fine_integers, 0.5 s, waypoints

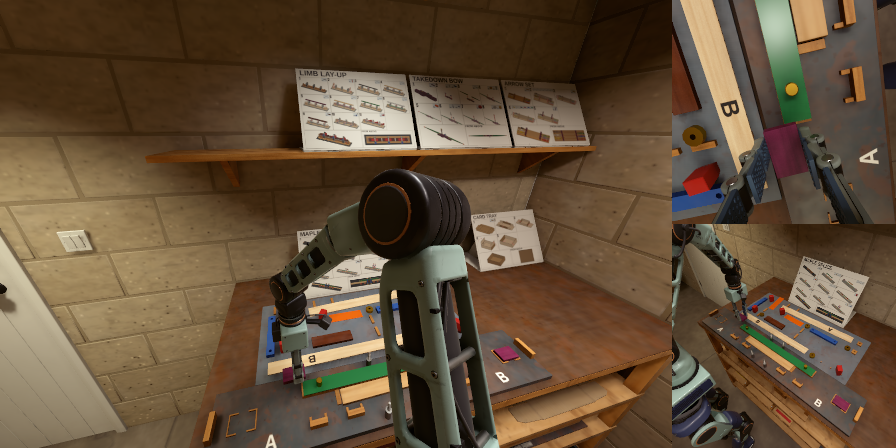R 436 122 89, 0 0 -100, -100 -4 0, 37. Base. Camera 10 114 691, 90 -21 -39, -23 -97 0
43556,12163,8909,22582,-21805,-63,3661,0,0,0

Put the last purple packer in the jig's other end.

38586,22438,8801,22276,-22170,-58,2569,-6,6,0
